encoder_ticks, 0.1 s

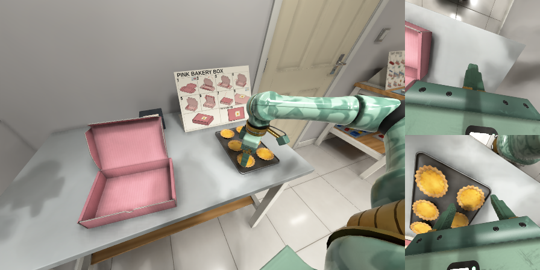R joints 110 78 -102 124 120 -103 47, 415 -356 60, 1 0 -100, -51 86 -1, 79. L joints -34 127 40 105 136 -85 58, 499 328 123, 0 -1 -100, 9 100 -1, 0. Torso joints 230. Base. Head -28 40. Camera 189 -40 454, 68 -36 -64, -47 -88 0
3300,2934,889,3458,3415,881,2585,79,1658,3496,2505,3244,3597,1078,2703,0,230,0,0,2048,1731,2504

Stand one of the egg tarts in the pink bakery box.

3258,2932,881,3443,3357,933,2552,76,1659,3496,2505,3245,3597,1078,2702,0,230,0,0,2048,1731,2504
